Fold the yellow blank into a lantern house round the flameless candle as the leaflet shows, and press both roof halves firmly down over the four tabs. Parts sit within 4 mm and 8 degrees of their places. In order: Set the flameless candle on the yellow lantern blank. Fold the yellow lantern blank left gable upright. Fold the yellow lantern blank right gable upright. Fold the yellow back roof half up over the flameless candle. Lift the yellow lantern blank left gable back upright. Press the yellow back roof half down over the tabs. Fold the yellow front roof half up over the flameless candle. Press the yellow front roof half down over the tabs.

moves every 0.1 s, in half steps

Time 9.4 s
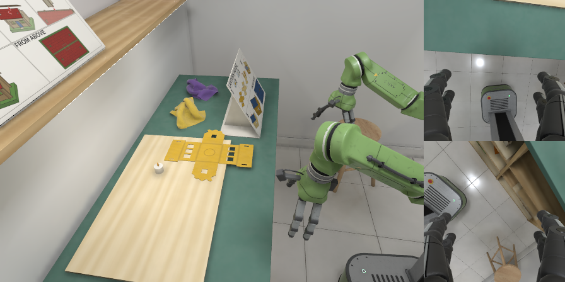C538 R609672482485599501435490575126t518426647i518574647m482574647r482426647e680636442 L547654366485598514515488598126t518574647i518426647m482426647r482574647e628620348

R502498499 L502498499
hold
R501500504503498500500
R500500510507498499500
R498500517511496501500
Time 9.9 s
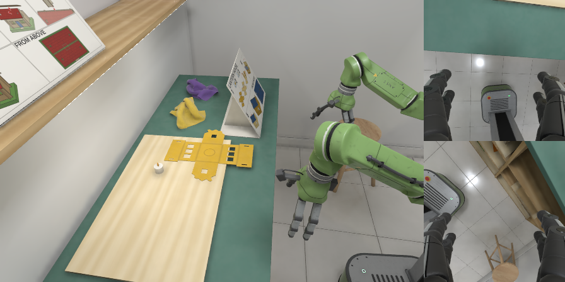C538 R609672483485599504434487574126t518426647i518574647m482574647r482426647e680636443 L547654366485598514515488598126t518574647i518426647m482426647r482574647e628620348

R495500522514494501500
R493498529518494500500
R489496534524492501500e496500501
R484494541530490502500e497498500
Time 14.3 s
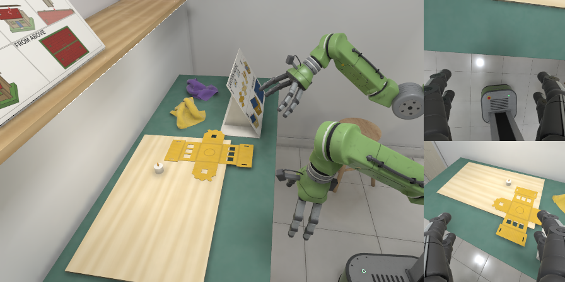C538 R545629462426564479473501596126t518426647i518574647m482574647r482426647e654629452 L547654366485598514515488598126t518574647i518426647m482426647r482574647e628621348

hold
hold
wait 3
R505496496
hold
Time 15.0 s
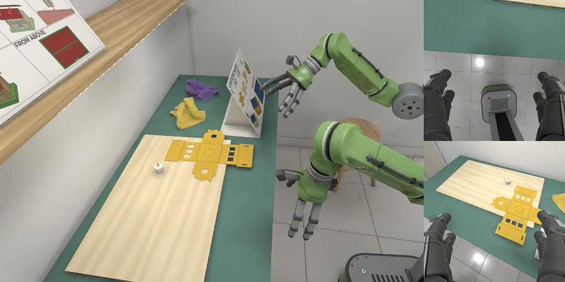C538 R546629462427565479472500596126t518426647i518574647m482574647r482426647e654629452 L547654366485598514515488598126t518574647i518426647m482426647r482574647e628621348

hold
hold
hold
L502500496497498503500
L500504490494496505500
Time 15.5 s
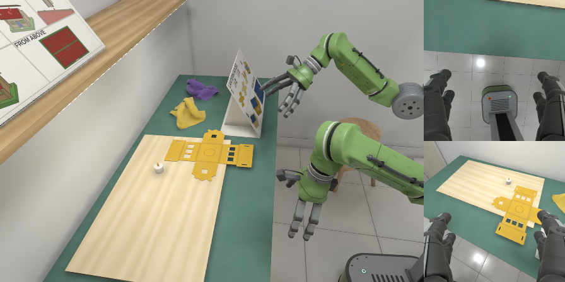C538 R546629462427565479472500596126t518426647i518574647m482574647r482426647e654629452 L547654366483598512514490598126t518574647i518426647m482426647r482574647e629621348

L499506483488496507500
L497508477482494510500
L493506469476490515500
L492502462472488520500e523510507
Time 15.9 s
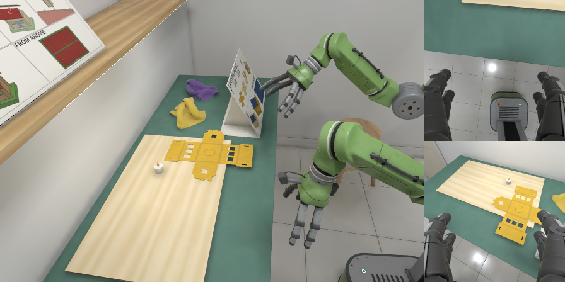C538 R546629462427564479472500596126t518426647i518574647m482574647r482426647e654629452 L545656360475597497509506599126t518574647i518426647m482426647r482574647e631623349

L491496458469488522500e529510507
Re493516504 L489488452466488528500e532514507
Re490516503 L489478449461488534500e538518505
L489460452458490540500
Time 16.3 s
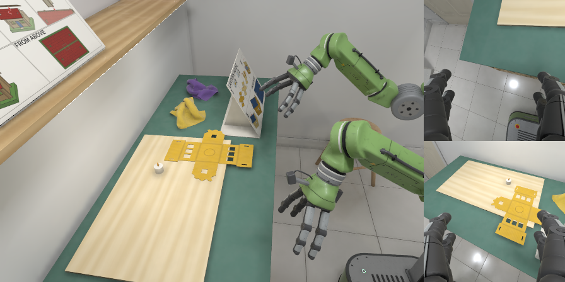C538 R546629462426564479472500596126t518426647i518574647m482574647r482426647e653630452 L542653350458587473498529596126t518574647i518426647m482426647r482574647e639626350

L490442454456490544500
L493424459455492550500
L496410470456498554500e550520501
L500396482457502558500e553516495
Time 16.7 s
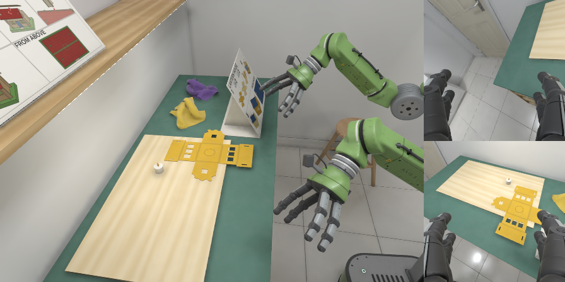C538 R546629462427564479472500596126t518426647i518574647m482574647r482426647e653630452 L539637341434554447478553582126t518574647i518426647m482426647r482574647e649631351

Re500500500 L506386495458508560500e552512491
L508386509460514559500e548516489
L506394521463520556500e541518487
L504412530469526551500e537516485
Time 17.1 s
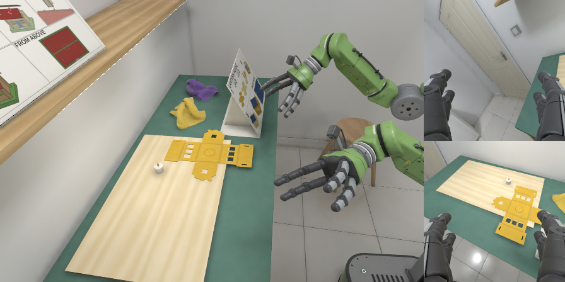C538 R546629462427564479472500596126t518426647i518574647m482574647r482426647e653630452 L540608343415500448459561567126t518574647i518426647m482426647r482574647e659634348

L499432537475532546500e533514483
L492458538481536536500
L487482534487540529500
L483504530494542521500
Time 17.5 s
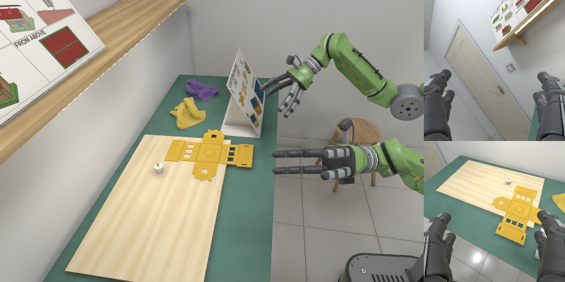C538 R546629462427564479472500596126t518426647i518574647m482574647r482426647e653630452 L537600352407473474462559571126t518574647i518426647m482426647r482574647e665637345

R502498499 L480526526499544511500
L483540524502548506500
L491548523506550501500
L497548525507550496500
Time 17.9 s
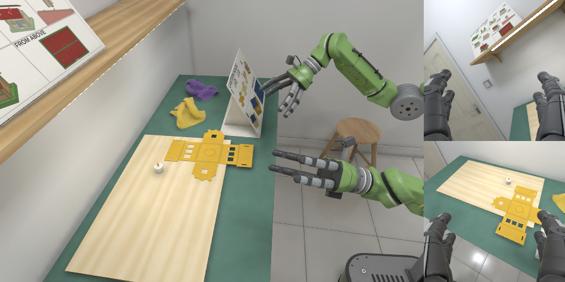C538 R546629462427564479472500596126t518426647i518574647m482574647r482426647e653630452 L534609360405470507488556582126t518574647i518426647m482426647r482574647e668641343

L505544532509550492500
L512534537511552488500e501502494
L519522539510552484500e493502495
L523512543508550481500e486500496
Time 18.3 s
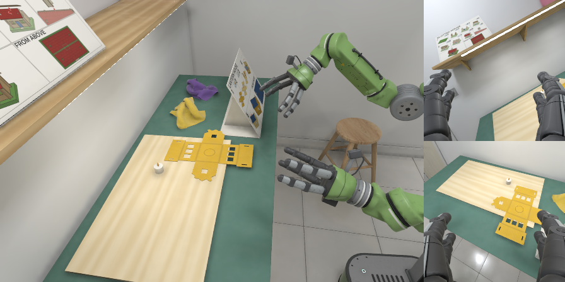C538 R546629462427564479472500596126t518426647i518574647m482574647r482426647e653630452 L537616369411477540525549583126t518574647i518426647m482426647r482574647e669643342

L525502544508548478500e479496496
L529496541504546473500e473490496
L528496534500542469500e471488496
L529496526495534465500e468486495
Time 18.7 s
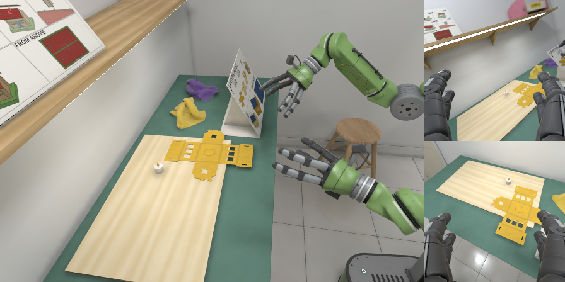C538 R546629462427564479472500596126t518426647i518574647m482574647r482426647e653630452 L543616379426494567560538571126t518574647i518426647m482426647r482574647e665642341

L527498514492526462500e466488497
L524504504491520461500e468486495
Re500500500 L522508492488512460500e469480494
L520512484486506460500
